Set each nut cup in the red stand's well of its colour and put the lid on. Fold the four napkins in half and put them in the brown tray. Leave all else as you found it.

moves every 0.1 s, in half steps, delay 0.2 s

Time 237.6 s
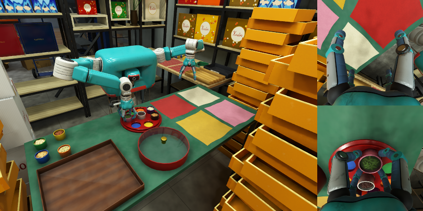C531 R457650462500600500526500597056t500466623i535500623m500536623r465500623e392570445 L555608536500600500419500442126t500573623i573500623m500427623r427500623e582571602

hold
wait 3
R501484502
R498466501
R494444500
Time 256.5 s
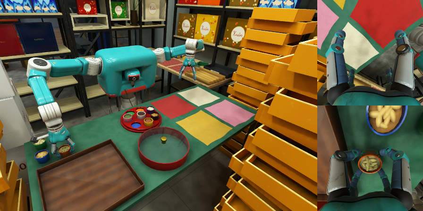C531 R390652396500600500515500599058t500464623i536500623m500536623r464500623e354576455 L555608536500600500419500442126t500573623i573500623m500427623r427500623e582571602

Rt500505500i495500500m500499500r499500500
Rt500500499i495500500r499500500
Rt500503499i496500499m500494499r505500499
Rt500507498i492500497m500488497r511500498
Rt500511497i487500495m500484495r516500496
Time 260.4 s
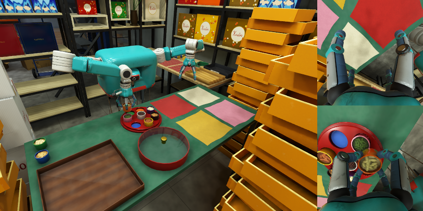C531 R457635473499600500484500599048t500470623i530500623m500532623r468500623e391562448 L555608536500600500419500442126t500573623i573500623m500427623r427500623e582571602

R551498560501492498500
R548500556500492500500e577494519
R543506552
R527520534500496500500
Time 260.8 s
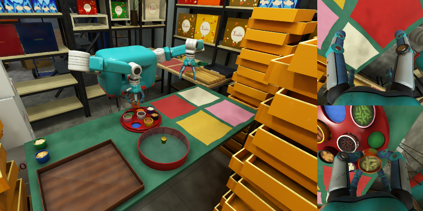C531 R469636486500600500478500597048t500470623i530500623m500532623r468500623e408562449 L555608536500600500419500442126t500573623i573500623m500427623r427500623e582571602

R510532514
R501528502
R500518500
hold
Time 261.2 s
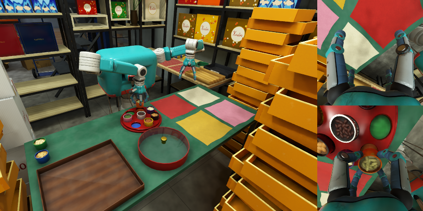C531 R474641492500600500476499597048t500470623i530500623m500532623r468500623e419563452 L555608536500600500419500442126t500573623i573500623m500427623r427500623e582571602

R498500501
hold
hold
R500504500
R500510500
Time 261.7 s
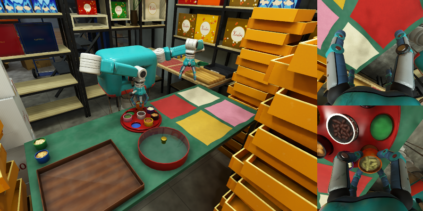C531 R474643492500600500476500597048t500470623i530500623m500532623r468500623e420565451 L555608536500600500419500442126t500573623i573500623m500427623r427500623e582571602

R501516502
R501516502
R500518500
R498516501
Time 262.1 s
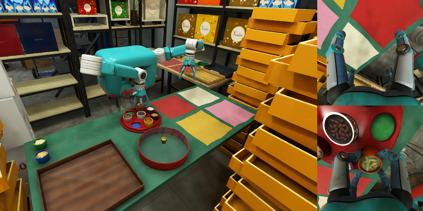C531 R474646492500600500475500597048t500470623i530500623m500532623r468500623e420566451 L555608536500600500419500442126t500573623i573500623m500427623r427500623e582571602

R498512501
R499506502
R501502502
hold
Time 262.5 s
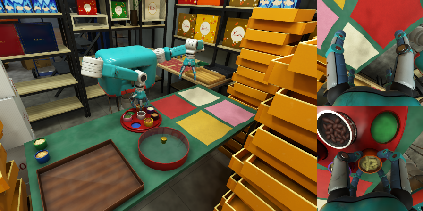C531 R474650492500600500476500597048t500470623i530500623m500532623r468500623e421569451 L555608536500600500419500442126t500573623i573500623m500427623r427500623e582571602

hold
Rt500505498i494500498m500493498r507500498
Rt500499500i499500500m500499500r500500501
Rt500498500i501500500m500501500r498500500
Rt500497500i502500500m500503500r497500500
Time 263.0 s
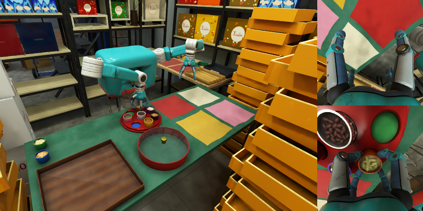C531 R475650492500600500476500597049t500470623i531500623m500532623r467500623e422569451 L555608536500600500419500442126t500573623i573500623m500427623r427500623e582571602

Rt500497500i504500500m500504500r497500500
R498498501t500495500i506500500m500505500r496500500
Rm500503500r498500500
Ri503500500
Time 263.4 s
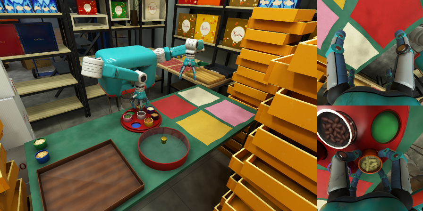C531 R475650492500600500476500597056t500466623i534500623m500536623r464500623e422569451 L555608536500600500419500442126t500573623i573500623m500427623r427500623e582571602

hold
hold
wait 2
R501482502
R498464501
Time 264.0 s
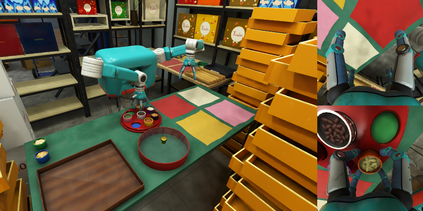C531 R474650492500600500476500597061t500463623i537500623m500538623r463500623e422569451 L555608536500600500419500442126t500573623i573500623m500427623r427500623e582571602

R495442497
R485432492500502500500
R461446476500510500500
R440470460500516500500e421480488
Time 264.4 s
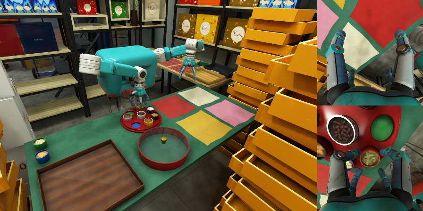C531 R474641491500600500476500597061t500463623i537500623m500538623r463500623e419565451 L555608536500600500419500442126t500573623i573500623m500427623r427500623e582571602

R427488451500520500500e406488486
R424494450500520500500e403494491
R424498450500520500500
R426498449500520500500
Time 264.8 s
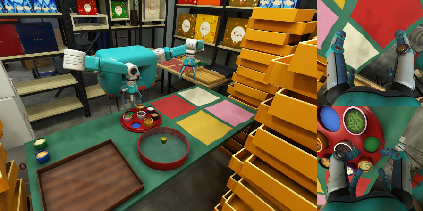C531 R461636482500600500488500599061t500463623i537500623m500538623r463500623e403561449 L555608536500600500419500442126t500573623i573500623m500427623r427500623e582571602

R426498449501520502500
R426498449501520502500
R426498449500520500500
R426498449500520500500
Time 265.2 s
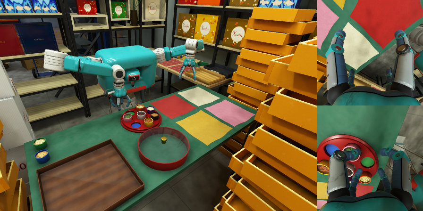C531 R445636471500600501503499600061t500463623i537500623m500538623r463500623e381562449 L555608536500600500419500442126t500573623i573500623m500427623r427500623e582571602

R426496449498520501500
R426496449498520501500
R426498449500520500500
R426498447500520500500
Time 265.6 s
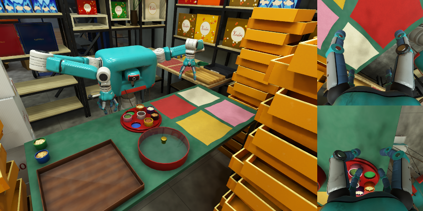C531 R428636459500600500518500598061t500463623i537500623m500538623r463500623e361564454 L555608536500600500419500442126t500573623i573500623m500427623r427500623e582571602

R426498447500520500500
R428498447500520500500
R428498449500520500500
R428498449498520501500
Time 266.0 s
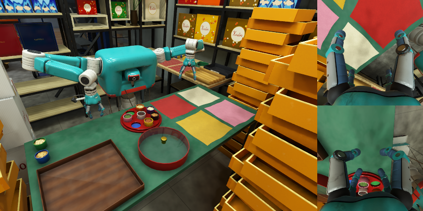C531 R412636448500600500533499595061t500463623i537500623m500538623r463500623e345567464 L555608536500600500419500442126t500573623i573500623m500427623r427500623e582571602

R426496447498520501500
R425498445500520500500
R428498447500520500500
R426498447498520501500
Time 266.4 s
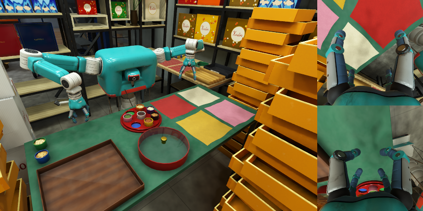C531 R396636436500600500547500589061t500463623i537500623m500538623r463500623e336569472 L555608536500600500419500442126t500573623i573500623m500427623r427500623e582571602

R426496447498520501500
R426498447500520500500
R426498447500520500500
R426498447498520501500
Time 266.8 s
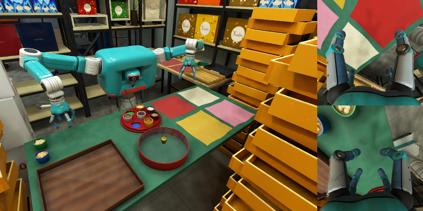C531 R380636425500600500559500581061t500463623i537500623m500538623r463500623e332569477 L555608536500600500419500442126t500573623i573500623m500427623r427500623e582571602

R426498447498520501500
R428500449500520500500
R439506456501516502500
R455512468499512502500
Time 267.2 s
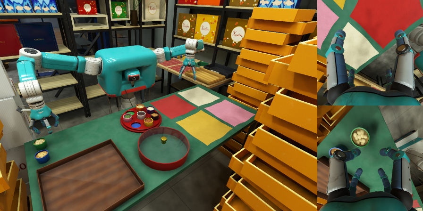C531 R363636413501600500571500571061t500463623i537500623m500538623r463500623e332569478 L555608536500600500419500442126t500573623i573500623m500427623r427500623e582571602

R474516483498506501500
R488516493
R498510499
hold
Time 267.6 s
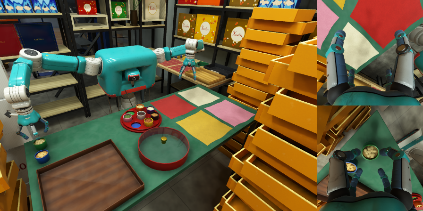C531 R355639407500600500576500565061t500463623i537500623m500538623r463500623e333570475 L555608536500600500419500442126t500573623i573500623m500427623r427500623e582571602

hold
hold
R499502502t500496500i504500500m500504500r495500500
R499506502t500494500i506500500m500506500r494500500
R499514502r494500500
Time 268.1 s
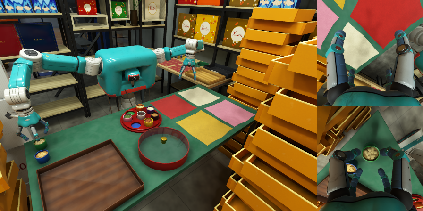C531 R355640407500600500576500566061t500463623i537500623m500538623r463500623e333570474 L555608536500600500419500442126t500573623i573500623m500427623r427500623e582571602

R501520502t500497500
R501522504i502500500
R501522502
R499524502
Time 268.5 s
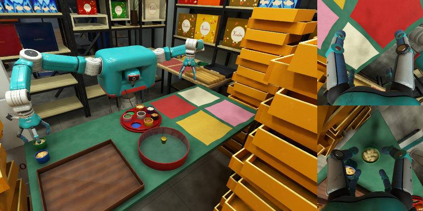C531 R355643408500600500576500566072t500457623i543500623m500543623r457500623e334571474 L555608536500600500419500442126t500573623i573500623m500427623r427500623e582571602

R498524501
R498520501
R500516500
R501510502
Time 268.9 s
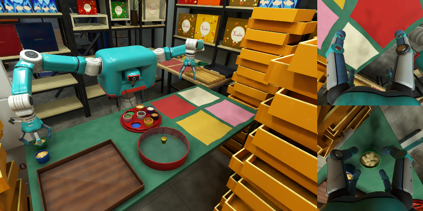C531 R355649408500600500575500566073t500457623i543500623m500543623r456500623e334571473 L555608536500600500419500442126t500573623i573500623m500427623r427500623e582571602

R501506502
hold
hold
hold
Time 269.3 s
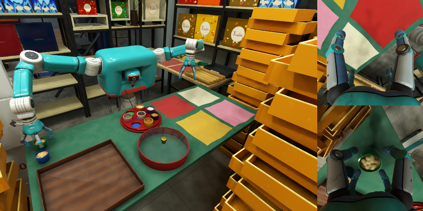C531 R355652408500600500575500566073t500457623i543500623m500543623r456500623e335572472 L555608536500600500419500442126t500573623i573500623m500427623r427500623e582571602

Rt500505500i495500500m500495500r505500500
hold
Rt500505500i495500500m500495500r505500500
Rt500505500i495500500m500495500r505500500
Rt500505500i495500500m500495500r505500500
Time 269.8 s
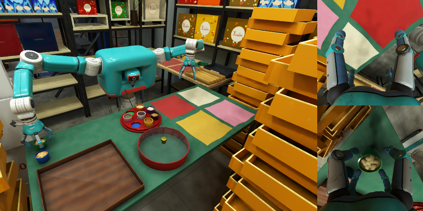C531 R355652408500600500575500566066t500460623i541500623m500540623r459500623e335572472 L555608536500600500419500442126t500573623i573500623m500427623r427500623e582571602

R498498501t500505500i495500500m500495500r505500500
Rt500505500i495500500m500495500r505500500
Rt500505500i495500500m500495500r505500500
Rt500501500i495500500m500495500r505500500
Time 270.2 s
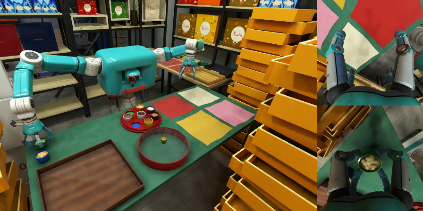C531 R355652408500600500575500566055t500466623i535500623m500535623r465500623e335572472 L555608536500600500419500442126t500573623i573500623m500427623r427500623e582571602

Rt500501500i499500500m500498500r502500500
Rt500505498i494500498m500493498r507500498
Rt500509497i489500496m500488496r512500496
Rt500511497i486500496m500486495r515500495
hold
Rr513500496
hold
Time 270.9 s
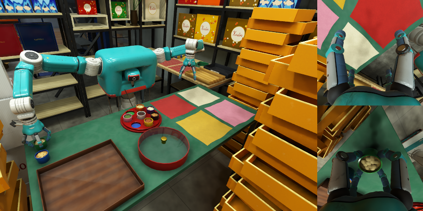C531 R355652408500600500575500566049t500469623i531500623m500531623r469500623e335572472 L555608536500600500419500442126t500573623i573500623m500427623r427500623e582571602

hold
R500486500
R500472500
R499456502
R501442502
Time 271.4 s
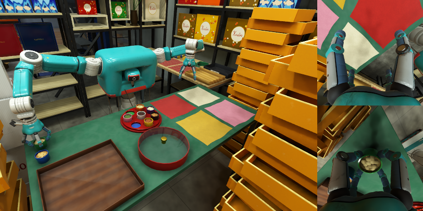C531 R355651408500600500575500566049t500469623i531500623m500531623r469500623e335572472 L555608536500600500419500442126t500573623i573500623m500427623r427500623e582571602

R509434508
R522434516500498500500
R541456532500496500500
R557482543500494500500
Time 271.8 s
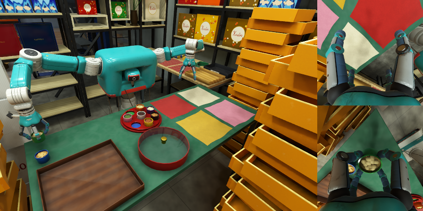C531 R357639409500600500575500566049t500469623i531500623m500531623r469500623e333570475 L555608536500600500419500442126t500573623i573500623m500427623r427500623e582571602

R565496549502494499500
R565496549502494499500
R565496549500494500500
R567498549500492500500
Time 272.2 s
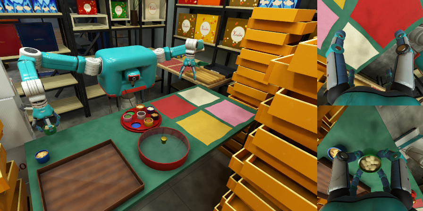C531 R369635418500600500573500569049t500469623i531500623m500531623r469500623e331569478 L555608536500600500419500442126t500573623i573500623m500427623r427500623e582571602

R567498551
R565498549502494499500
R565496549500492500500
R565496549500492500500
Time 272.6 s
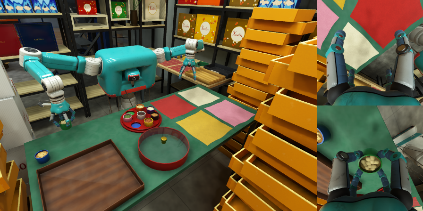C531 R383635428499600500570501572049t500469623i531500623m500531623r469500623e332569478 L555608536500600500419500442126t500573623i573500623m500427623r427500623e582571602

R565496549502494499500
R565496549502494499500
R565498549500494500500
R563498550500494500500
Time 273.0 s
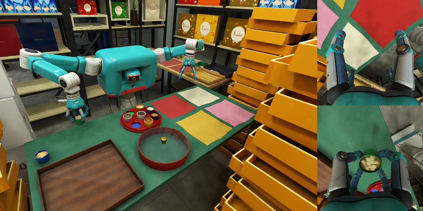C531 R398635438499600500566500575049t500469623i531500623m500531623r469500623e335569473 L555608536500600500419500442126t500573623i573500623m500427623r427500623e582571602

R563498550500494500500e537494464
R564496547500492500500
R564494547500492500500
R563498550502494499500
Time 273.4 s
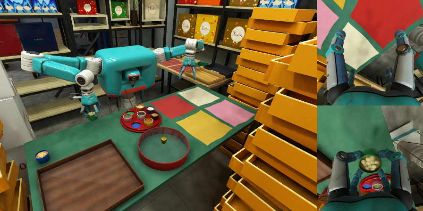C531 R412635449499600500562501578049t500469623i531500623m500531623r469500623e342569466 L555608536500600500419500442126t500573623i573500623m500427623r427500623e582571602

R563498548500494500500
R565498549500494500500
R565496549500494500500e570494462
R564496547499494498500e578492468
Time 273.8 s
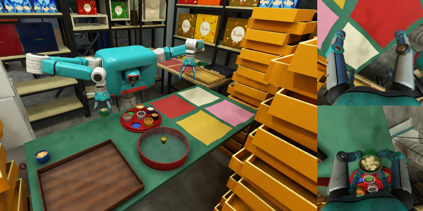C531 R426635459499600500558501582049t500469623i531500623m500531623r469500623e354569457 L555608536500600500419500442126t500573623i573500623m500427623r427500623e582571602

R564496547500492500500e583492471
R564498547500492500500
R564498547500494500500
R563498548500494500500
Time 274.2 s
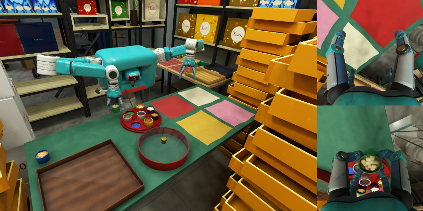C531 R441635469499600500553501585049t500469623i531500623m500531623r469500623e371567449 L555608536500600500419500442126t500573623i573500623m500427623r427500623e582571602

R559500545500494500500
R551506539499494498500
R532520524
R512532511
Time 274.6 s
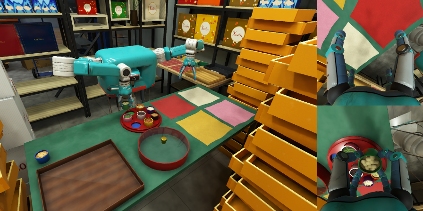C531 R455636479499600500550501587049t500469623i531500623m500531623r469500623e391567446 L555608536500600500419500442126t500573623i573500623m500427623r427500623e582571602

R501530504
R499518502
R498506501
hold
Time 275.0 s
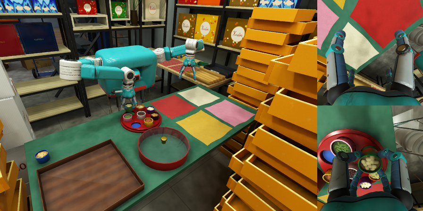C531 R458642481500600500549500587049t500469623i531500623m500531623r469500623e398571445 L555608536500600500419500442126t500573623i573500623m500427623r427500623e582571602

hold
hold
R502502499e504500501
R506510498e508504500
R506514500e510506499
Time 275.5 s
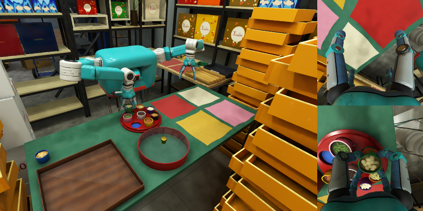C531 R458643481500600500549500587049t500469623i531500623m500531623r469500623e398572445 L555608536500600500419500442126t500573623i573500623m500427623r427500623e582571602

R504516501
R501518502
R499518502i487499496m500487496r513499496
R500512500i487499496r513499496
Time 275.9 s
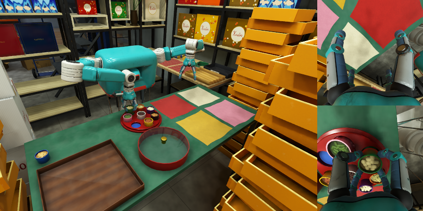C531 R459646481500600500549500587049t500469623i531500623m500531623r469500623e400573445 L555608536500600500419500442126t500573623i573500623m500427623r427500623e582571602

R500508500i487499496r513499496
Ri487499496r513499496
Ri487499496r513499496
Ri487499496r513499496
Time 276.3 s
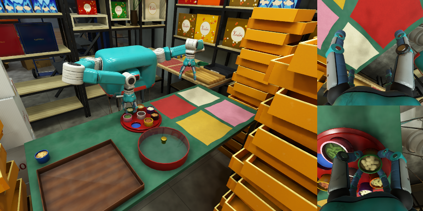C531 R459650481500600500549500587049t500469623i531500623m500531623r469500623e400575444 L555608536500600500419500442126t500573623i573500623m500427623r427500623e582571602

Ri487499496r513499496
Rt500507497i490499497m500490497r510499497
Rt500503499i497500499m500497499r504500499
Rt500499500i501500500m500501500r499500500
Rt500498500i502500500m500502500r498500500
Rt500497500i503500500m500503500r497500500
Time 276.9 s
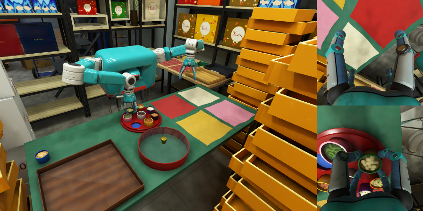C531 R459650481500600500549500587050t500468623i532500623m500532623r468500623e401575444 L555608536500600500419500442126t500573623i573500623m500427623r427500623e582571602

Rt500496500i504500500m500504500r496500500
Rt500496500r496500500
Ri503500500
hold
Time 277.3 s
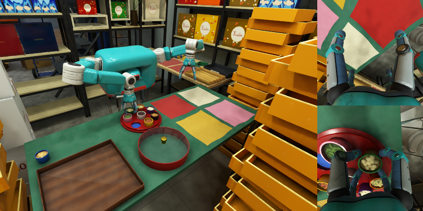C531 R459650481500600500549500587058t500464623i535500623m500536623r464500623e400575444 L555608536500600500419500442126t500573623i573500623m500427623r427500623e582571602

Rm500501500
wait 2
R499482502
R498464501
R494442495
R486432488
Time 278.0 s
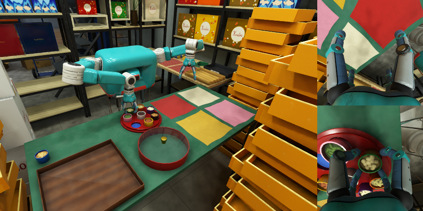C531 R459649481500600500549500587061t500462623i538500623m500537623r462500623e400574444 L555608536500600500419500442126t500573623i573500623m500427623r427500623e582571602

R467446468500502500500
R447472449502504499500
R435490438502504499500
R435496436500504500500e407500516
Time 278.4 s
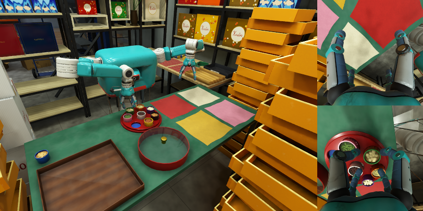C531 R456637477500600499549500587061t500462623i538500623m500537623r462500623e392568446 L555608536500600500419500442126t500573623i573500623m500427623r427500623e582571602

R437496436e415498522
R436496434500504500500e420500526
R436498434500506500500
R436498434
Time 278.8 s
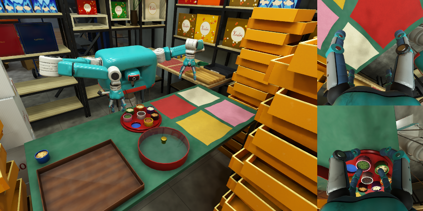C531 R442636463500600500552500586061t500462623i538500623m500537623r462500623e372568449 L555608536500600500419500442126t500573623i573500623m500427623r427500623e582571602

R436498434500504500500
R434498434500504500500
R436498434498504501500
R436498434498504501500
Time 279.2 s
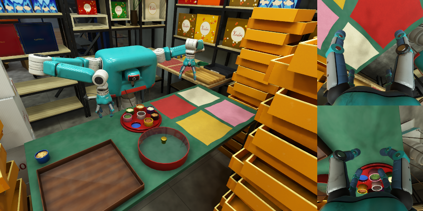C531 R427636448500600500555499584061t500462623i538500623m500537623r462500623e356569455 L555608536500600500419500442126t500573623i573500623m500427623r427500623e582571602

R436496434500504500500
R436496434500504500500
R436498434498504501500
R436498434498504501500
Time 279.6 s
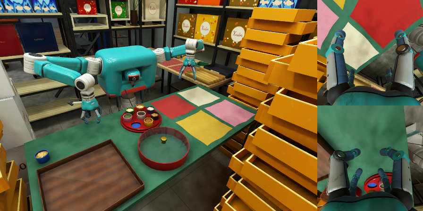C531 R413636434500600501557499582061t500462623i538500623m500537623r462500623e347570461 L555608536500600500419500442126t500573623i573500623m500427623r427500623e582571602

R436498432500504500500
R436498432500506500500
R436498434
R434496432498504501500
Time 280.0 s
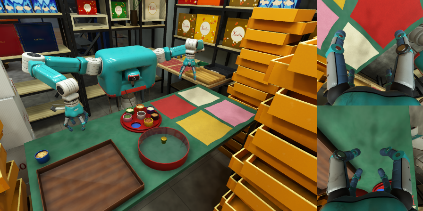C531 R399636419500600501559499580061t500462623i538500623m500537623r462500623e343571464 L555608536500600500419500442126t500573623i573500623m500427623r427500623e582571602

R434496432498504501500e508498493
R436498434498504501500
R438496433498504501500
R437500436498504501500
